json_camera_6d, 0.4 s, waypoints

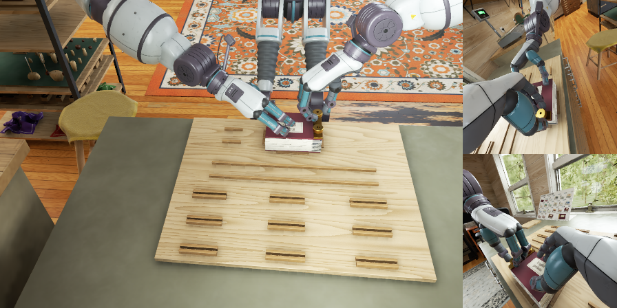R 125 -93 1068, 74 37 56, 33 53 -78, 49, tips 22 23 153, 30 93 154, 6 93 155. L 219 -111 1074, 5 71 70, 95 -26 19, 20, tips 21 -33 153, 34 -75 155, 9 -72 155. Base. Camera 772, -5 -71 -70
{"right": {"position": [0.125, -0.093, 1.068], "rotation": [0.588, -0.762, -0.271, 0.329, 0.531, -0.781], "gripper": 0.049, "thumb": [0.022, 0.023, 0.153], "index": [0.030, 0.093, 0.154], "middle": [0.006, 0.093, 0.155]}, "left": {"position": [0.219, -0.111, 1.074], "rotation": [-0.317, -0.651, 0.690, 0.947, -0.259, 0.191], "gripper": 0.020, "thumb": [0.021, -0.033, 0.153], "index": [0.034, -0.075, 0.155], "middle": [0.009, -0.072, 0.155]}, "base": [0.000, 0.000, 0.000]}

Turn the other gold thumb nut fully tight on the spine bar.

{"right": {"position": [0.125, -0.088, 1.073], "rotation": [0.580, -0.771, -0.264, 0.330, 0.518, -0.789], "gripper": 0.056, "thumb": [0.014, 0.018, 0.153], "index": [0.030, 0.092, 0.154], "middle": [0.006, 0.094, 0.155]}, "left": {"position": [0.219, -0.109, 1.075], "rotation": [-0.132, -0.690, 0.712, 0.990, -0.132, 0.055], "gripper": 0.000, "thumb": [0.023, -0.058, 0.146], "index": [0.032, -0.061, 0.151], "middle": [0.009, -0.063, 0.150]}, "base": [0.000, 0.000, 0.000]}
